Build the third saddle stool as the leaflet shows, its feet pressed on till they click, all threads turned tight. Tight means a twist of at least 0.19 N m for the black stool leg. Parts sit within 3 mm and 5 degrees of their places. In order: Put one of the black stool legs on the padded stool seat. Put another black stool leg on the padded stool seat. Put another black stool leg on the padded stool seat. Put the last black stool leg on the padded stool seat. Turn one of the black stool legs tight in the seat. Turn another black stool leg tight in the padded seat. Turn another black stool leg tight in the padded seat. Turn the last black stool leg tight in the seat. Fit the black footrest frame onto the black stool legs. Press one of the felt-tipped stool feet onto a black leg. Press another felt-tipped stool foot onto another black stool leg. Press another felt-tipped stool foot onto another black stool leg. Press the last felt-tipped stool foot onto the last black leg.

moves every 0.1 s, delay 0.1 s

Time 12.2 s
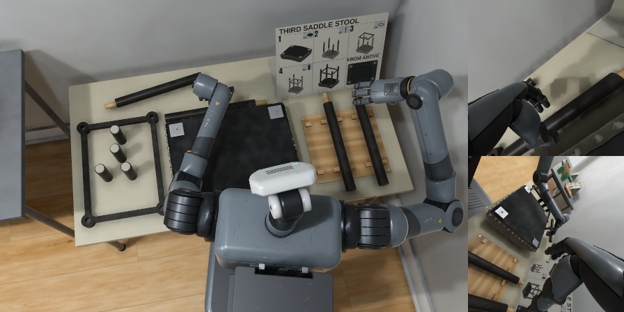C570 R612795406509593537401507509096t517487622i529606623m506607625r482607621e646794317 L481871441505596471517470406048t517486624i526421625m506421624r484420621e465824344

L502505500
L503510499499501500500
L504514499
L504516499t500499500r500501500e497500500
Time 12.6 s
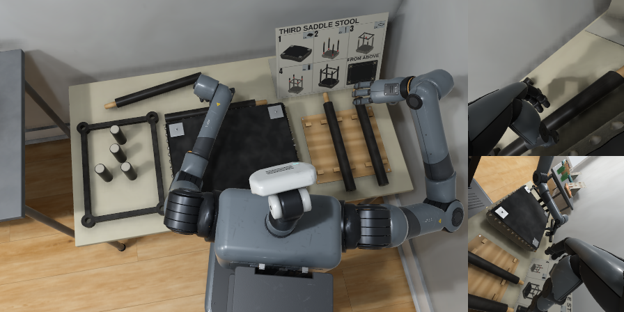C570 R612795406509593537401507509096t517487622i529606623m506607625r482607621e646794317 L482874441505595470517470406048t517486624i526421625m506421624r484420621e465824345

L503518499i500501500m500501500e495500499
L501517499t500497500i500503500m500503500r500503500
L501515499t500495500i500505500m500505500r500505500
L500512500t500495500i500505500m500505500r500505500
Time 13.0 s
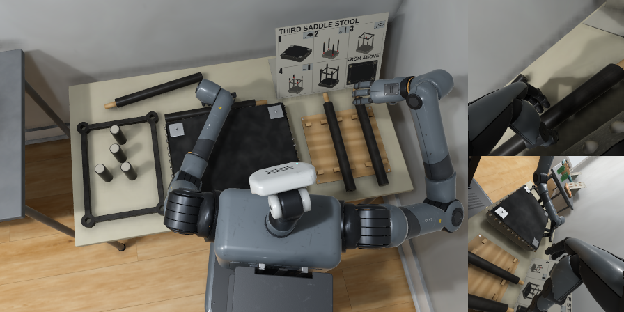C570 R612795406509593537401507509096t517487622i529606623m506607625r482607621e646795317 L484882440505595470516469406043t517483624i526424625m506424624r485423621e465824344

L500507500t500495500i500505500m500505500r500505500
L500502500t500496500i500505500m500505500r500505500
Lt500496500i500505500m500505500r500505500
Lt500495499i500502500m500501500r500505500
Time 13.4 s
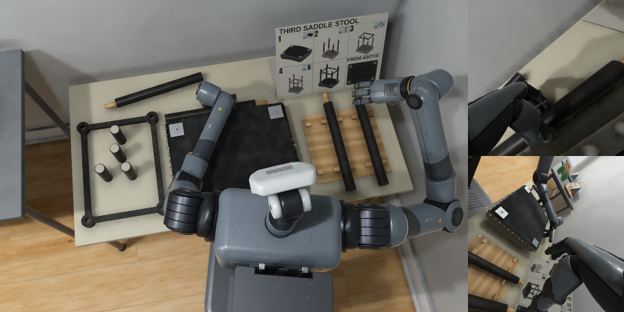C570 R612795406509593537401507509096t517487622i529606623m506607625r482607621e646795317 L483884440505595470516470406034t517480624i526429625m506429625r485429621e465824344

Lt501486497i500506499m500502499r500502499
Lt502477493i499510497m500504498r500503499
Lt502476493i499511497m500505498r500504499
L500499500t502475493i499514496m500508498r500504499
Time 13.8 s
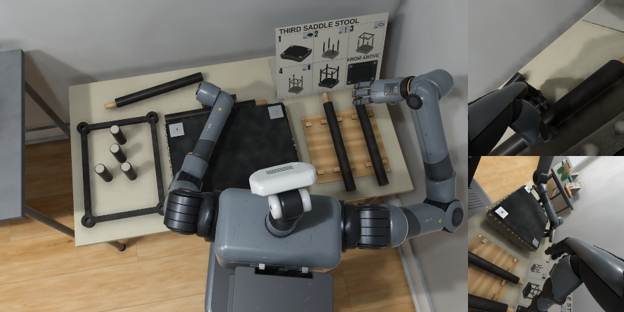C570 R612795406509593537401507509096t517487622i529606623m506607625r482607621e646795317 L483884440505595470516470406032t517477623i526429625m506428624r485429621e465824344

L500496500t502476494
L500493500
L500486501i499514497
L500481501
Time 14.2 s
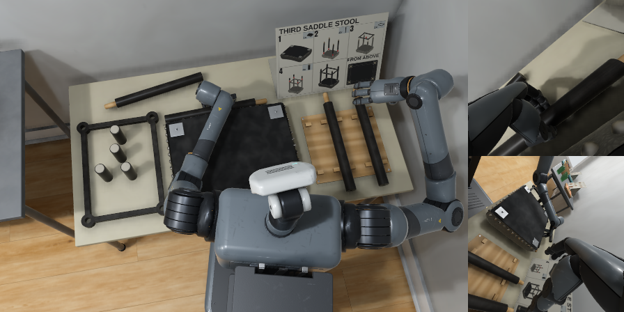C570 R612795406509593536401507509096t517487622i529606623m506607625r482607621e646795317 L483881440505595470516470406032t517477624i526429625m506429625r485429621e464824344

L500478500
L500480500
L500488500
L501495500
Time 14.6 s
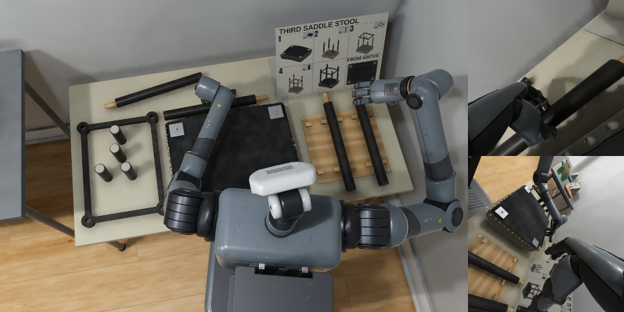C570 R612795406509593537401507509096t517487622i529606623m506607625r482607621e646795317 L483874440505595470517470406032t517477624i526429625m506429625r485429621e464824345

hold
hold
L505489507502503493500
L511477514504506487500
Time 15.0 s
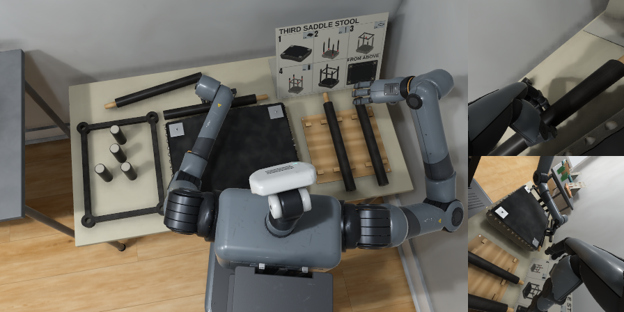C570 R612795406509593536401507509096t517487622i529606623m506607625r482607621e646795317 L485872441508595471514470406032t517477624i526429625m506429625r485429621e464824345

L520467518505509482500
L529463519506513479500
L535460515506516479500
L536459509506518479500
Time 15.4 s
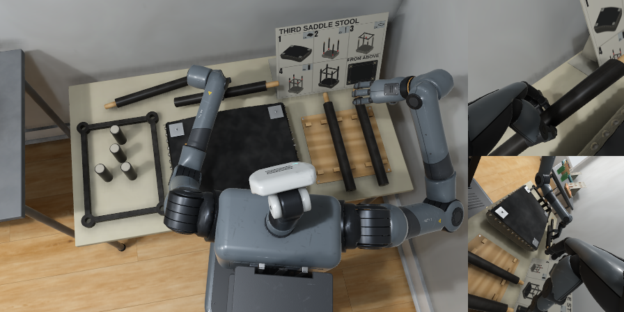C570 R612795406509593537401507509096t517487622i529606623m506607625r482607621e646795317 L497857449531592475488477403032t517477624i526429625m506429625r485430621e465821350

L537459502506519478500e494492510
L537459496505518478500e493493508
L536459490504517478500
L536460486504517478500
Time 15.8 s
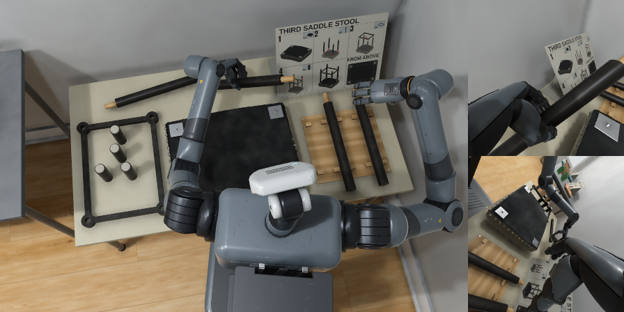C570 R612795406509593537401507509096t517487622i529606623m506607625r482607621e646794317 L512842448549582471461491408032t517477624i526429625m506429625r485430621e464818354

L535460482502515477500e501498502
L534461479499513475500e499500500
L531462476495509474500e497503495
L529464474491505473500e494506490
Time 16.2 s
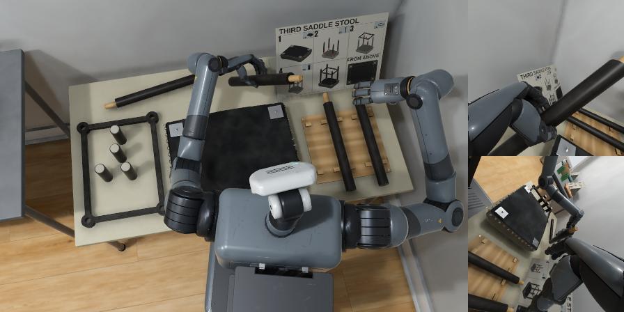C570 R612795406509593536401507509096t517487622i529606623m506607625r482607621e646794317 L527824440568562460443510418032t517478624i526429625m506429625r485430621e465818355

L525467475487500474500e493509483
L521471476483496476500e496513477
L515479480482493479500e493513475
L509487486482492484500e494512476
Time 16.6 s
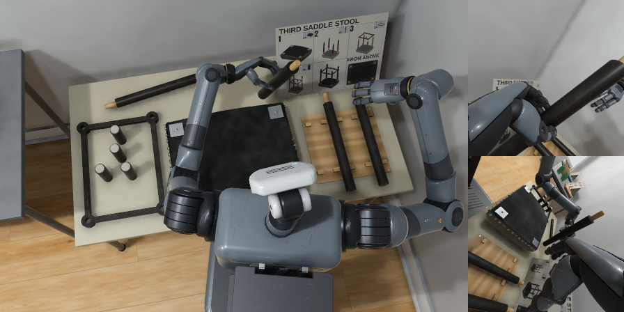C570 R612795406509593536401507509096t517487622i529606623m506607625r482607621e646794317 L539808429587520454452512413032t517478624i526430625m506429625r485430621e462823346

L504494492484493489500e500510480
L502498496488494493500e503507484
L501500498493497496500
hold
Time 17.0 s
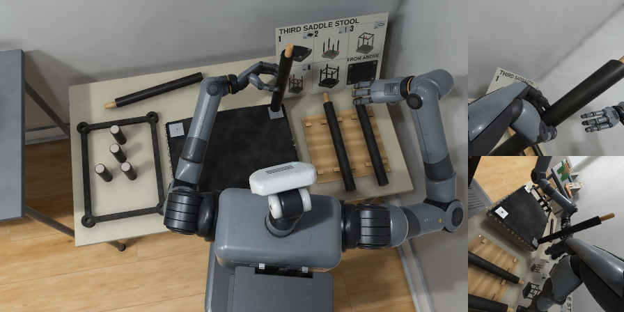C570 R612795406509593536401507509096t517487622i529606623m506607625r482607621e646794317 L540806427592502460460502408032t517478624i526430625m506429625r485430621e462826340

L500499500
hold
L500499499
L500499499
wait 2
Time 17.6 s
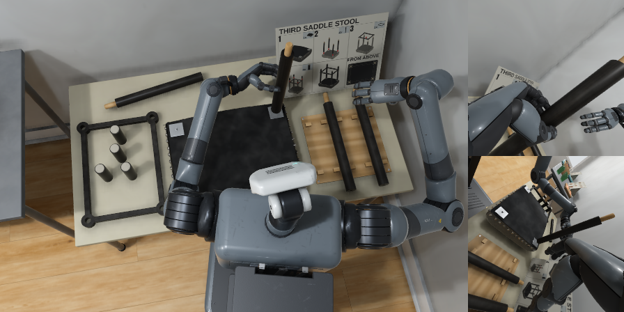C570 R612795406509593536401507509096t517487622i529606623m506607625r482607621e646794317 L540806427592501460460501408032t517478624i526430625m506429625r485430621e463826339

hold
L500500500
L501501501
L501502501
L501502501499499500500
L500502501
